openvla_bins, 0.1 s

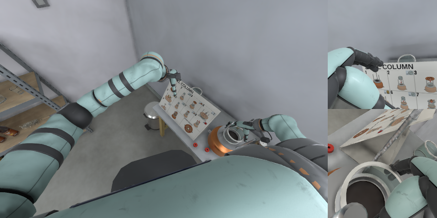R 406 139 621, -3 73 69, -61 -56 56, 81, tips 13 -15 101, 17 94 102, 4 92 104. L 62 -110 522, 39 58 71, -25 81 -53, 81, tips 13 10 103, 20 -89 104, 6 -89 105. Base. Head -16 56. Camera 768, 0 -54 -84

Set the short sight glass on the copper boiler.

128 130 131 128 128 128 253 128 128 128 128 128 128 128 128 128 128 128 128 128 128 128 255 128 128 128 128 128 128 128 128 128 128 128 128 128 128
